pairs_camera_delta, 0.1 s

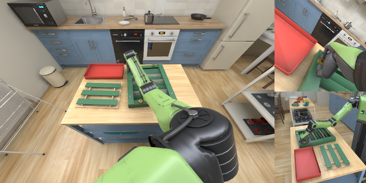R -73 -197 831, 0 62 79, -9 -78 61, 12, tips 18 28 105, 18 67 108, 7 44 71, -10 41 64. Base. Head -35 52. Camera 585, 0 -62 -79

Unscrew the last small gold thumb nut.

position x=+0 y=+0 z=+0 grip=-12 thumb thumb_x=-1 thumb_y=+6 thumb_z=-1 index index_x=+0 index_y=-8 index_z=-1 middle middle_x=+0 middle_y=+0 middle_z=-1 ring ring_x=+0 ring_y=+0 ring_z=+0 | base forward=+0 left=+0 turn_left=+0.0 | head pan=+0.1 tilt=+0.0
